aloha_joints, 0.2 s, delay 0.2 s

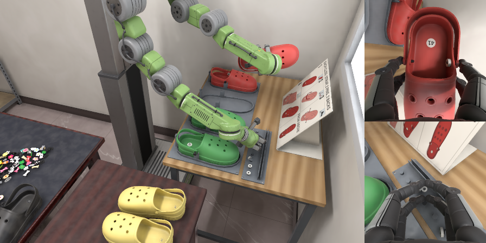R joints 13 7 33 33 70 -71 23, 619 -149 40, 44 58 -68, 80 -60 0, 0, tips 18 -7 146, 18 6 146, -18 7 145, -18 -8 145. L joints -25 38 34 8 9 -152 11, 561 181 254, -14 89 -44, -26 39 88, 111, tips 18 74 145, 18 -53 152, -18 -44 148, -18 63 144. Torso joints 789. Base. Camera 615 -1040 898, -28 70 -66, 94 35 -3
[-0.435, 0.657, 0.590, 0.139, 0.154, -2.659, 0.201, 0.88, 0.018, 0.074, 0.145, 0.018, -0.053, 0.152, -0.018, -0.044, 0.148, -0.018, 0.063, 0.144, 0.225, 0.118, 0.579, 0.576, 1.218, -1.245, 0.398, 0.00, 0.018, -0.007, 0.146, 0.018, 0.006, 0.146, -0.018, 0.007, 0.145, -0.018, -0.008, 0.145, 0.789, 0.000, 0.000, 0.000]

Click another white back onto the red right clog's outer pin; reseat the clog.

[-0.434, 0.656, 0.587, 0.140, 0.151, -2.656, 0.199, 0.75, 0.018, 0.022, 0.149, 0.018, 0.023, 0.128, -0.018, 0.022, 0.119, -0.018, -0.016, 0.122, 0.225, 0.113, 0.583, 0.584, 1.218, -1.252, 0.407, 0.00, 0.018, -0.004, 0.147, 0.018, 0.004, 0.147, -0.018, 0.006, 0.147, -0.018, -0.007, 0.147, 0.790, 0.000, 0.000, 0.000]
